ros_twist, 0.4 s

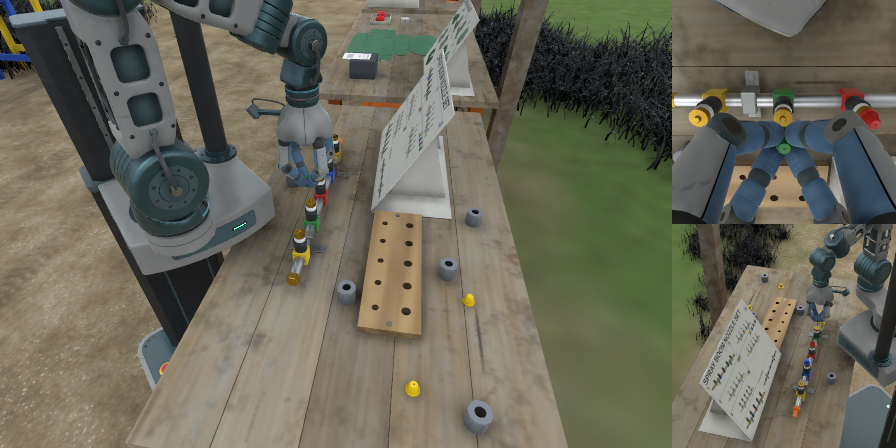R 216 244 155, 0 0 -100, 5 100 0, 9, tips 0 -13 157, 14 0 156, 0 15 158, -14 0 157. Base. Camera 776 -108 588, -61 46 -65, 61 79 -2

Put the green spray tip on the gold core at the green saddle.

twist: {linear: {x: 0.003, y: -0.002, z: -0.088}, angular: {x: 0.00, y: 0.00, z: 0.00}}
gripper: {position: 0.000}
thumb: {thumb_x: 0.000, thumb_y: 0.000, thumb_z: 0.000}
index: {index_x: 0.000, index_y: 0.000, index_z: 0.000}
middle: {middle_x: 0.000, middle_y: 0.000, middle_z: 0.000}
ring: {ring_x: 0.000, ring_y: 0.000, ring_z: 0.000}
cmd_vel: {linear: {x: 0.000, y: 0.000}, angular: {z: 0.000}}
